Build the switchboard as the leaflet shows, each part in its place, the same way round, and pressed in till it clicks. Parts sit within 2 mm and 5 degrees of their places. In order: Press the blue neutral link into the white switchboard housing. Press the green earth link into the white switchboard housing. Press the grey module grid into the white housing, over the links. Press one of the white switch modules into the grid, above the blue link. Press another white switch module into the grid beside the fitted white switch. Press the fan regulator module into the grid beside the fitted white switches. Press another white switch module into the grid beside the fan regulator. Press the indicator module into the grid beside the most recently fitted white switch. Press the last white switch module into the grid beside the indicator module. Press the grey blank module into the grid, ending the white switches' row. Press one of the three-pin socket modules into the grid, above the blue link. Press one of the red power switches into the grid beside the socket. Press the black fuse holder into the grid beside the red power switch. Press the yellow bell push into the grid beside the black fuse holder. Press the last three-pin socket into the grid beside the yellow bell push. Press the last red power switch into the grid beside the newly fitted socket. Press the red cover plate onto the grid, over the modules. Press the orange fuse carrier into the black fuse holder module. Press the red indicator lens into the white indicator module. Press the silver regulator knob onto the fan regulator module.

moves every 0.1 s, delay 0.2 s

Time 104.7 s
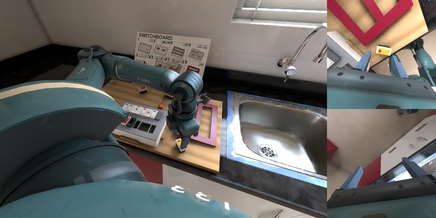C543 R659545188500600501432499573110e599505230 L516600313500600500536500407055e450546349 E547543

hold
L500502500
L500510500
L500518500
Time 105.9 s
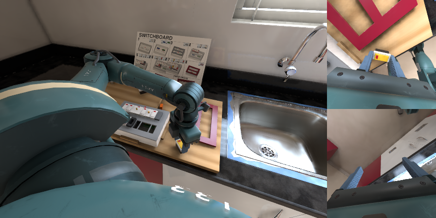C543 R659544188500600501432499573110e599505230 L517606313500600500538500408044e451549349 E547543

L496486502500502500500
L491474504500504500500
L484473508500508500500
L476478512500512500500
L466484516500517500500
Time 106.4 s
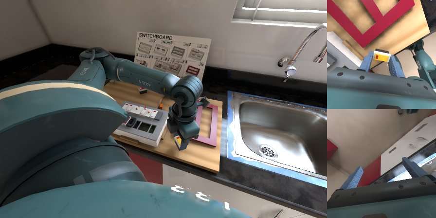C543 R659545188500600501432499573110e599505230 L515600314500600500535500406044e448546348 E547543

L459489519500520501500
L456492521500522501500
L455493522500523501500
L455493522500523500500
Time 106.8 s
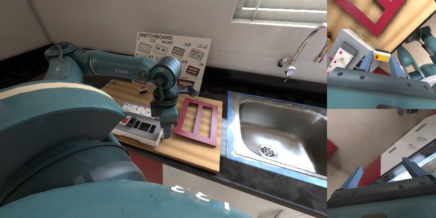C543 R659544188500600501432499573110e599505230 L501592321501600500511499401044e428541341 E547543

L456494521500522500500
L465500516500518501500e471496466
L477506511500512501500
L489506506500506500500
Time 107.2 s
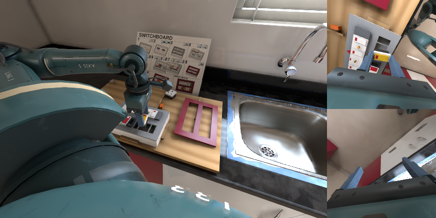C543 R659544188500600501432499573110e599505230 L481589330502600499477500403044e406536322 E547543

hold
L500500500501501501500
hold
L501500500500500500500
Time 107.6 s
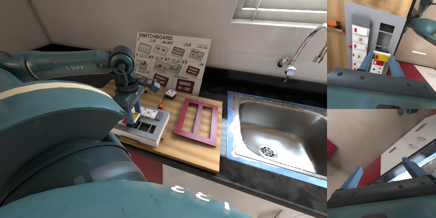C543 R659545188500600501432499573110e599505230 L475591333501600499466500406044e401536316 E547543

hold
hold
L500505500
L500511500
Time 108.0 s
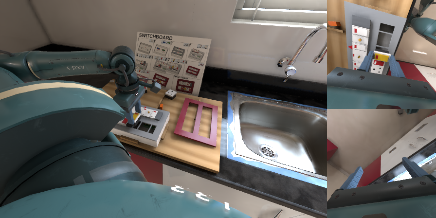C543 R659545188500600501432499573110e599505230 L475591333501600500466500406044e401536316 E547543

L500514500
L500513500
L500513500
L500513500
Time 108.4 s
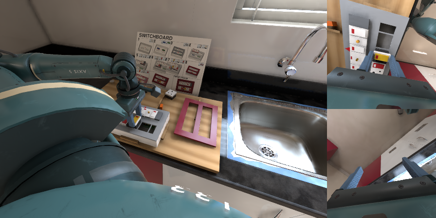C543 R659545188500600501432499573110e599505230 L475596333501600500466500406044e401536317 E547543

L500513500
L500512499
L500511500
hold
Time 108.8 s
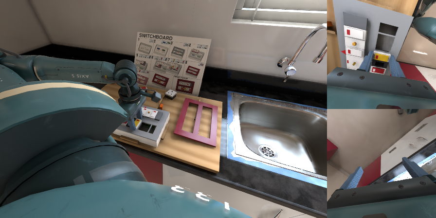C543 R659545188500600501432499573110e599505230 L475601334501600500466501406044e402535318 E547543

hold
hold
L500506500
L500502500500500500510
L500501500500500500508
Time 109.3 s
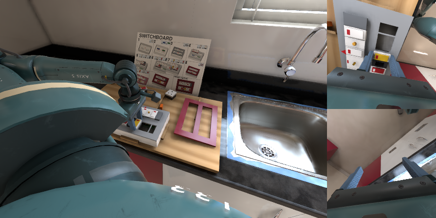C543 R659545188500600501432499573110e599505231 L475600334501600500466501406044e402535318 E547543

L500500500
hold
L500497500
L501484502
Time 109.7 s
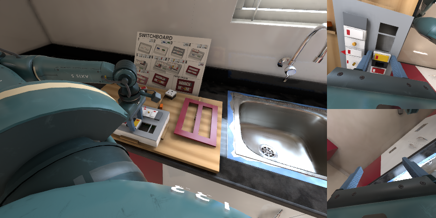C543 R659545188500600501432500573110e599505230 L475600333501600500466501406052e402535317 E547543

L502470504500501500500
L506470509500502500500
L510477516500502500503
L516487525500503500500
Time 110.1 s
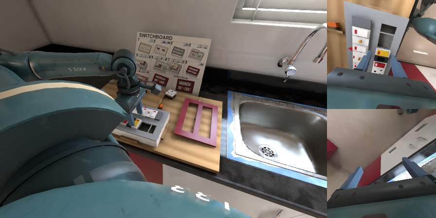C543 R659545188500600501432499573110e599505230 L476592335501600500465501406052e402535317 E547543

L520495532500505500500
L524502539500506500500
L527508543500506500500
L529511546500507500500
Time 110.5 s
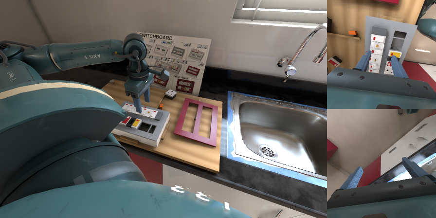C543 R659545188500600501432499573110e599505230 L484587347501600500459501409055e409537326 E547543

L530511546501507500500
L530511547501507500500e537506525
L529511547500507500500e539504522
L529511547501507500500
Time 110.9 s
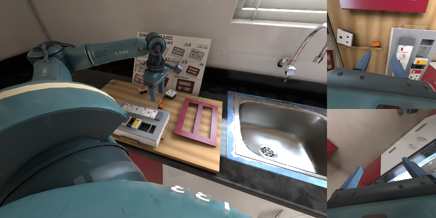C543 R659545188500600501432500573110e599505230 L497591366501600499450500413055e424540338 E547543

L528512545501507500500
L523515536501505500500
L516516525501504500500
L507511513
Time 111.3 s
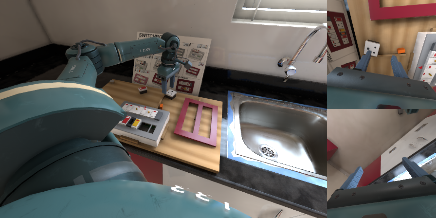C543 R659545188500600501432500573110e599505230 L509596386501600499442499419055e442543347 E547543

hold
hold
hold
L500510501
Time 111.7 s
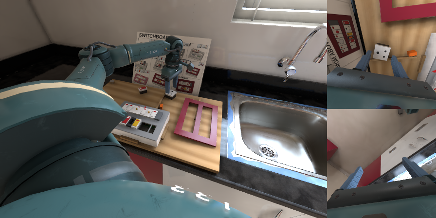C543 R659545188500600501432500573110e599505230 L512600391501600499439500420055e449544349 E547543

L500519501
L501515500
L500505500500500499478
L500501500
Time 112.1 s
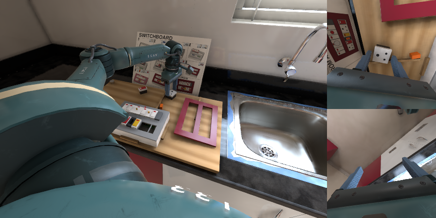C543 R659545188500600501432499573110e599505230 L512605391500600500440500420055e449546349 E547543

L500500500
hold
L500498499
L498485496500499500500
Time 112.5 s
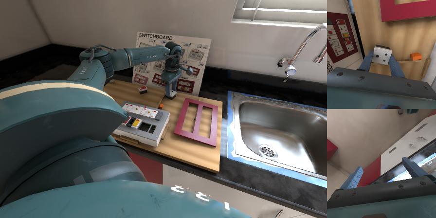C543 R659545188500600501432499573110e599505230 L512605391501600500440501420044e449546349 E547543

L495471491
L491469481500497500500
L487476472500496501500
L482484463500495501500
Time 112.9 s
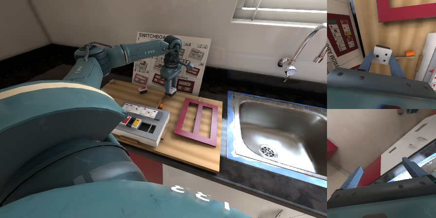C543 R659545188500600501432499573110e599505230 L511597388502600500441501420044e447544348 E547543

L479490455499493500500
L476493449499492500500
L475495447499493500500
L475496446499493500500
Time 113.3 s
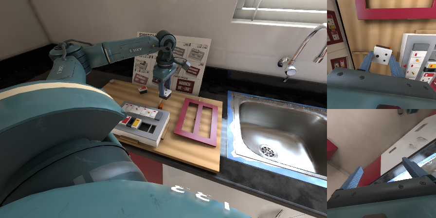C543 R659545188500600501432499573110e599505230 L502591371501600501448501414044e433541344 E547543

L475496446499492500500
L475496446499492500500
L476497448499492500500
L480502457499494501500
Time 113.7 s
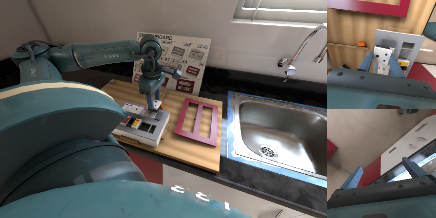C543 R659545188500600501432499573110e599505230 L491589347501600501458501409044e418539334 E547543

L486507470499496501500
L493507484e491501492
L498503495499499500500
hold
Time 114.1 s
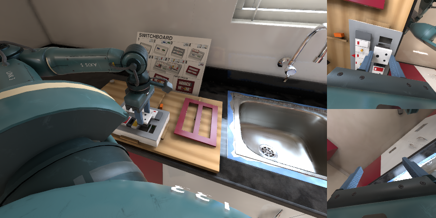C543 R659545188500600501432499573110e599505230 L483590331500600500466501406044e408536325 E547543

hold
hold
L499505500
L499510501
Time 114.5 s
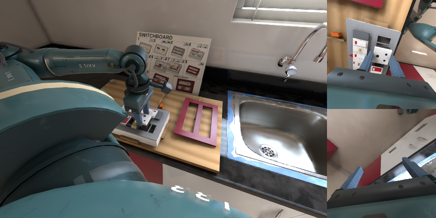C543 R659544188500600501432500573110e599505230 L483590330500600500466500406044e408537325 E547543

L499511501
L500511500
L500511500
L500511500
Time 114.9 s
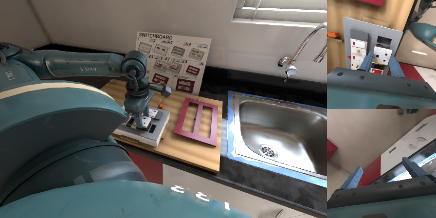C543 R659544188500600501432499573110e599505230 L483594331500600500466500406044e407536324 E547543

L500511500
L500511500
L500511500
L500511500
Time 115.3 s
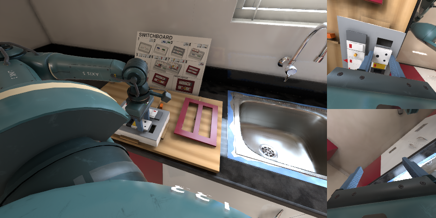C543 R659544188500600501432499573110e599505230 L483599330500600500466500406044e408536325 E547543

L500511500
hold
hold
hold
L500506500
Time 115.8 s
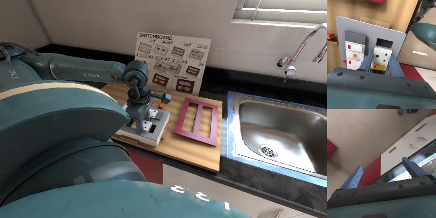C543 R659545188500600501432499573110e599505231 L483600331501600500466500406044e408536325 E547543

L500502500500500500510
L500501500500500500508
L500500500
hold
L500496501
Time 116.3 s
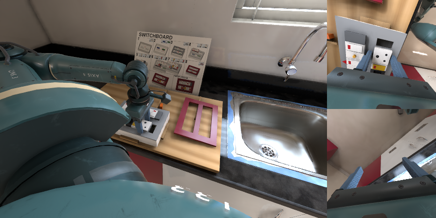C543 R659544188500600501432500573110e599505230 L483600330501600500466500406052e408536325 E547543

L500483503500498500500
L499469505500495500500
L498469511500489500500
L497477518500482500503
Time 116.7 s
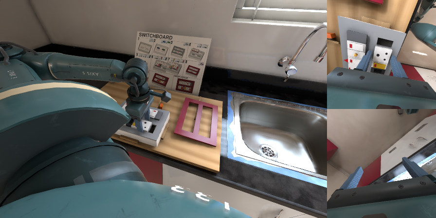C543 R659544188500600501432500573110e599505230 L483596331501600500467500405052e408536325 E547543

L497487526500475500500
L496494534500468500500
L494502540500461500500
L493507544500457500500
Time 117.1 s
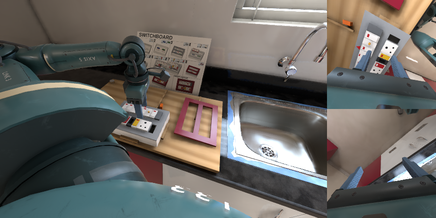C543 R659544188500600501432499573110e599505230 L482586339501600500493500400055e407536324 E547543

L494509546500456500500
L494510547501455500500
L494510547501455500500
L493510546501455500500
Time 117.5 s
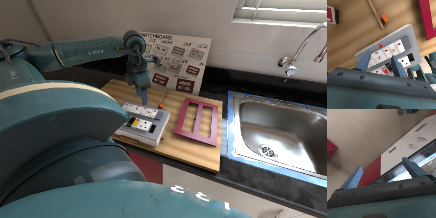C543 R659544188500600501432499573110e599505230 L479588358501600499554499416055e410536327 E547543

L494510546500455500500
L494509547501456500500
L494509547501456500500e519504516
Re499498501 L494510545501457500500e522502516
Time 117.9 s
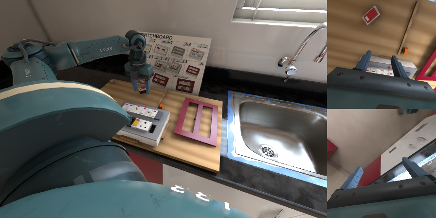C543 R659544188500600501432499573110e599505230 L477592378501600499596498471055e416539333 E547543

L495514537501464501500
L497515527501475501500
L499511514501487500500
hold
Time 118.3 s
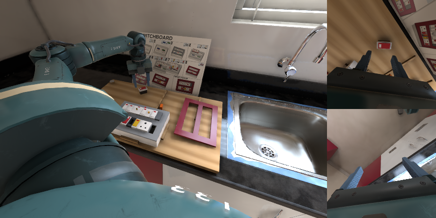C543 R659545188500600501432499573110e599505230 L474597397501600499595499533055e425541339 E547543

hold
hold
L500510501
L500518501
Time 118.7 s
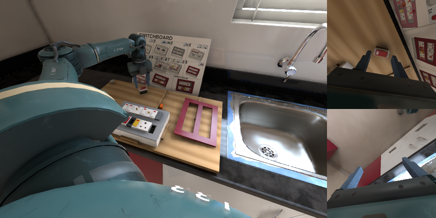C543 R659545188500600501432499573110e599505230 L474600401501600500590499544055e427542341 E547543

L500514500
L500506500500500500478
hold
hold
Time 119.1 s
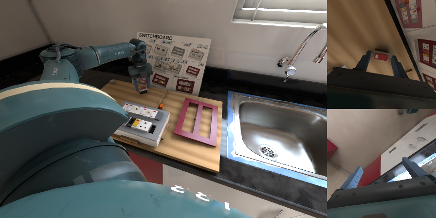C543 R659545188500600501432499573110e599505230 L474605401501600500590499543055e428543341 E547543

hold
L500497499
L500484497500503500500
L501470493500507500500
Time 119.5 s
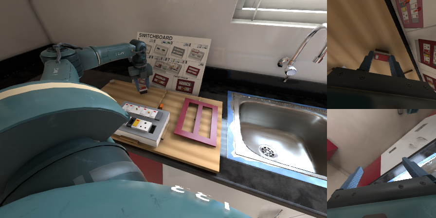C543 R659545188500600501432499573110e599505230 L474606401501600500590499543044e428543341 E547543

L504469486500513500500
L506475478500519500500
L507483470500527500500
L509489463499534500500
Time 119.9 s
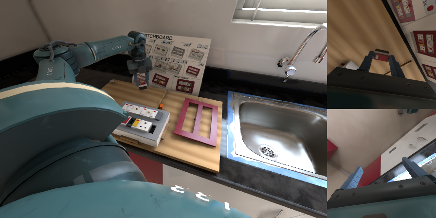C543 R659545188500600501432499573110e599505230 L475596398501600500594499533044e425541340 E547543

L510494458499539500500
L511497454499543500500
L512499452499544500500
L512499452499544500500
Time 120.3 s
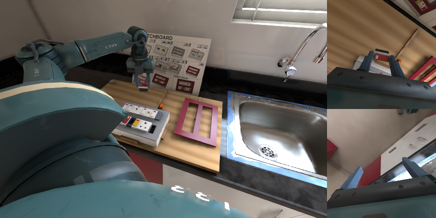C543 R659545188500600501432499573110e599505230 L478590382501600501599499484044e418539335 E547543

L512499453499544500500
L512499453499544500500
L512499452499545500500
L512498452499545500500
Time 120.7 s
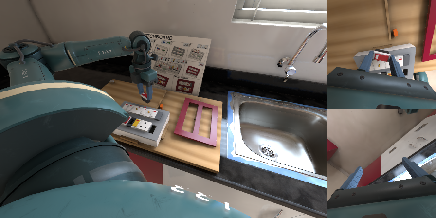C543 R659545188500600501432500573110e599505230 L483589361501600500567500426044e413538331 E547543

L512498452499544500500
L512500454499542500500
L510505463499534500500
L507509474499524500500
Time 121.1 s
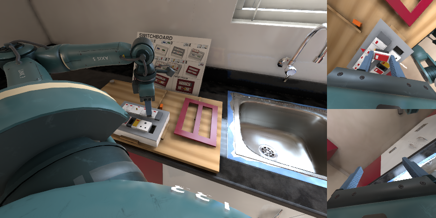C543 R659545188500600501432500573110e599505230 L488588340501600500504500400044e413537330 E547543

L503507486499513500500
L501503496
hold
hold
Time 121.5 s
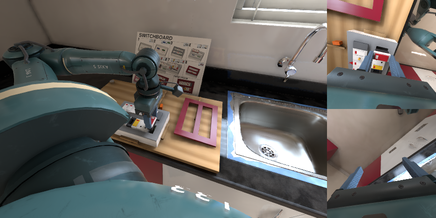C543 R659545188500600501432500573110e599505230 L491591327500600499466500406044e415538332 E547543

hold
L500506500
L500511500
L500513500
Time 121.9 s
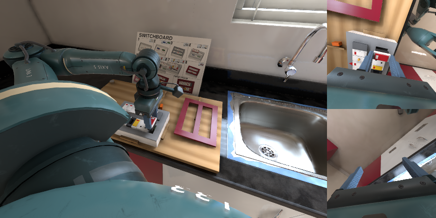C543 R659545188500600501432499573110e599505230 L491591327500600499466499406044e415538332 E547543

L500514500
L500514500
L500514500
L500513500
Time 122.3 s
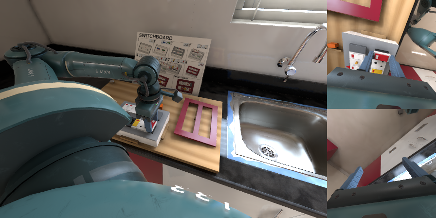C543 R659545188500600501432499573110e599505230 L491597328500600499466499406044e416539333 E547543

L500512500
L500512500500500500500
hold
hold
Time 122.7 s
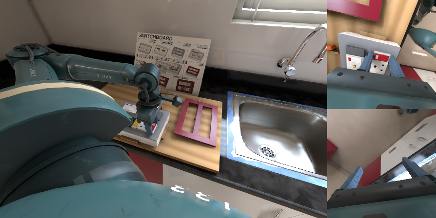C543 R659545188500600501432499574110e599505231 L491600328501600500466500406044e416539333 E547543

hold
L500506500
L500502500500500500510
L500501500500500500508
hold
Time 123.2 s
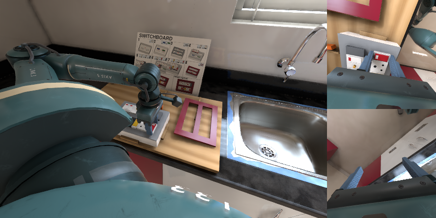C543 R659545188500600501432499573110e599505230 L491600328501600500466500406044e416539333 E547543

L500499500
L500496500
L502483501501498500500
L505470503501496500500
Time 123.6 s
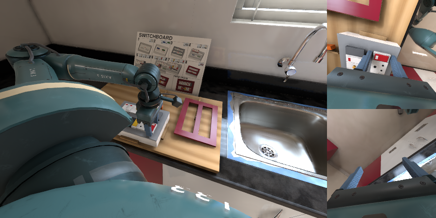C543 R659545188500600501432500573110e599505230 L491600327501600500466500406052e416539333 E547543

L512470505500490500500
L518478509500483500479
L527489513501476500500
L534497516502470500500
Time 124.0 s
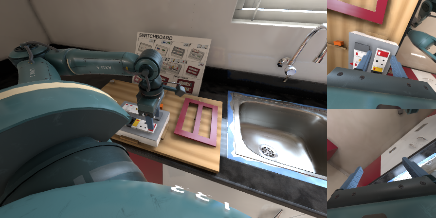C543 R659545188500600501432499573110e599505230 L494590329501600501474501403052e418539335 E547543

L541505519502463500500
L546511522503459500500e547508521
L547514522503457501500e552509517
L548513523503456501500e551509513
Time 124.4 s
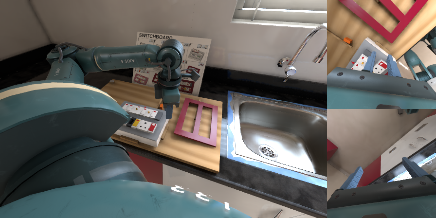C543 R659545188500600501432500573110e599505230 L508588335500600502519502402031e434544344 E547543

L547514522502456501500e551511508
L546514522502458501500e549510504
L537517517502466501500
L526518512502476501500
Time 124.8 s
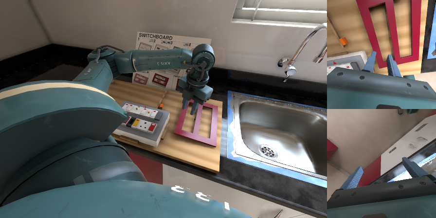C543 R659545188500600501432500573110e599505230 L529593345495600503575506435031e458548350 E547543

L513512507502487500500
hold
hold
L500501500500500500500
